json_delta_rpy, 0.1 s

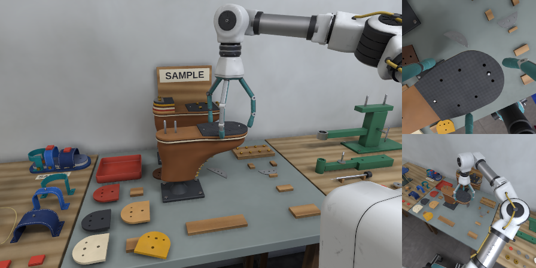R 623 -41 214, 0 0 -100, -92 -38 0, 129, tips 0 -71 200, 61 35 200, -62 36 200. Base. Camera -33 283 485, 87 -32 -38, -34 -94 0

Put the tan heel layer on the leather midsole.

{"arm": {"position": {"x": -0.4, "y": -0.2, "z": 6.8}}}
